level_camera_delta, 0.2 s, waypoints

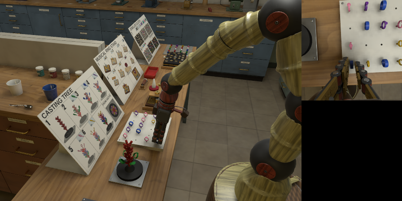R 34 699 774, -16 99 4, 24 0 97, 16. Base. Camera 1594, 0 55 84, 100 0 0

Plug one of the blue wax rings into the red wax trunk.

R500499500500500500484 B500500500
